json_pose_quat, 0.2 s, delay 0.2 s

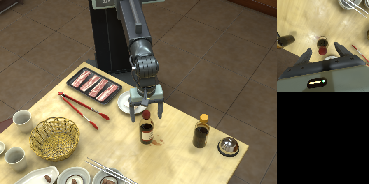R 777 8 158, 0 0 -100, 0 -100 0, 90. Camera 1595 -144 1220, -66 10 -74, 17 99 -2
{"arm": {"position": [0.777, 0.008, 0.158], "rotation": [0.000, 1.000, 0.000, 0.000], "gripper": 0.090}}

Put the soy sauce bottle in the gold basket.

{"arm": {"position": [0.778, 0.008, 0.110]}}
